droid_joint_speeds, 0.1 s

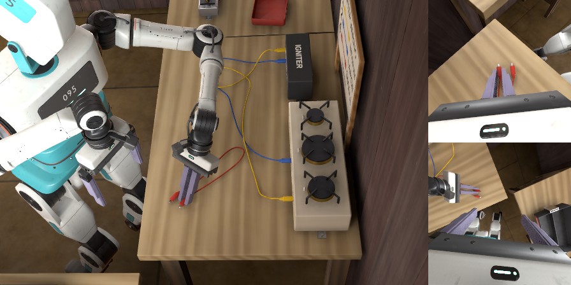R joints 134 28 -105 90 -52 98 -121, 422 -126 317, 0 0 -100, 0 -100 0, 128. L joints 72 37 -81 98 -86 65 -37, 457 30 29, -3 -50 -86, -100 6 0, 13. Torso joints 357. Base. Camera 1108 -529 1430, -40 44 -80, 82 56 -10

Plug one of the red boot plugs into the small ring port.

[0.00, -0.01, 0.00, -0.01, 0.00, 0.00, 0.00, 0.00, 0.25, 0.30, 0.16, 0.37, -0.02, 0.10, 0.73, 1.00, 0.000, 0.000, 0.000, 0.00]
